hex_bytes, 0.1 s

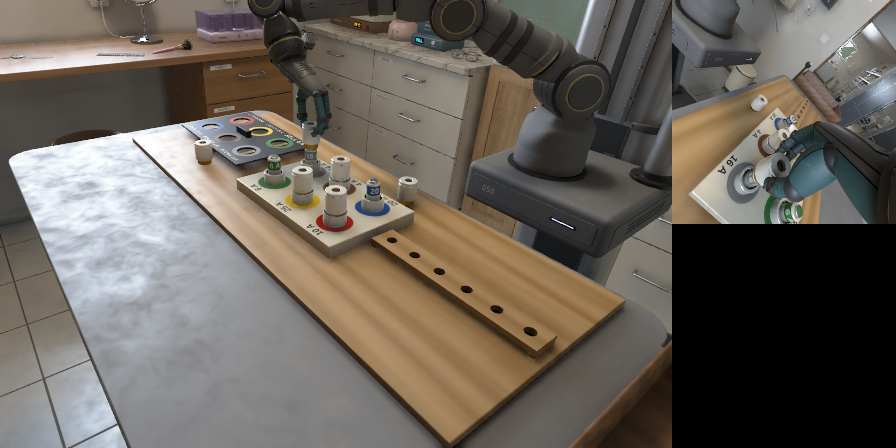R -32 287 807, 0 100 0, 63 0 -78, 26, tips 13 19 104, 20 58 105, 5 58 105. Base. Camera 408, 2 52 86, 100 -4 0

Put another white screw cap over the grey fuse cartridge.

7FE80081B800800800DA8800800800800800800800800800800800800
